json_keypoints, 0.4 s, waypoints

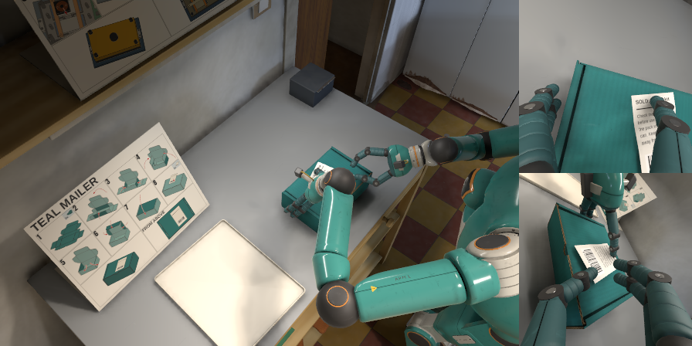R 449 64 957, 72 59 -38, 64 -33 70, 22, tips 0 -20 146, 12 19 146, -12 19 147. L 539 194 908, 52 -17 -84, 9 -96 25, 126, tips 0 74 146, 12 -73 147, -12 -73 147. Base. Camera 137 852 2008, 40 -46 -80, -76 -64 -1
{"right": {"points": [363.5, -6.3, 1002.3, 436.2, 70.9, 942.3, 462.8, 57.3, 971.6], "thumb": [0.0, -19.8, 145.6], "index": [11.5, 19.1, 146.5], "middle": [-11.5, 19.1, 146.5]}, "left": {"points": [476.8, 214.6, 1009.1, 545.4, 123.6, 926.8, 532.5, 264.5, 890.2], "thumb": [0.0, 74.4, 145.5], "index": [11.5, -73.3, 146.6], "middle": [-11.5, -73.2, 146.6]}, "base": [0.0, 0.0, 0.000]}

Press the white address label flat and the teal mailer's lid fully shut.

{"right": {"points": [388.2, -23.7, 1017.4, 442.3, 57.2, 942.4, 482.4, 40.4, 971.6], "thumb": [0.0, -25.2, 145.6], "index": [11.5, 24.4, 146.5], "middle": [-11.5, 24.3, 146.5]}, "left": {"points": [477.9, 213.8, 1003.3, 544.2, 133.0, 914.0, 531.6, 263.7, 887.0], "thumb": [0.0, 54.5, 150.5], "index": [11.5, -73.3, 146.2], "middle": [-11.5, -73.2, 146.7]}, "base": [0.0, -0.2, 0.000]}
